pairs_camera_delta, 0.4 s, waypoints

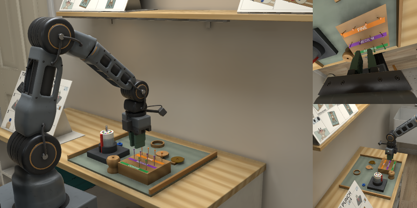R -65 133 1286, 3 96 29, 63 21 -75, 16. Camera 1464, -3 -96 -28

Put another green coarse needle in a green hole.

position x=+15 y=+20 z=-16 rotation rx=-0.8 ry=-8.8 rz=-3.0
